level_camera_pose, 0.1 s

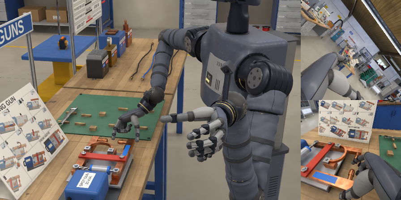R -108 813 1434, -11 79 -61, -98 0 18, 57, tips 15 -3 125, 15 96 126, 7 43 74, -10 41 64, -22 40 58. L 53 371 691, -92 -4 -40, -40 11 91, 96, tips 15 12 123, 21 -106 124, 4 -106 125, -13 -107 122, -28 -104 102. Base. Camera 872, 0 41 91, 100 1 0
R473703609489579439402500518057t500500500i500500500m500500500r500500500l500500500 L513593423408496460460511591096t500500500i500500500m500500500r500500500l500500500 B500500500

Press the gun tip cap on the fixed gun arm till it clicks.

R470696608489579439402500518058i500501500m500500499r500500501l501500501
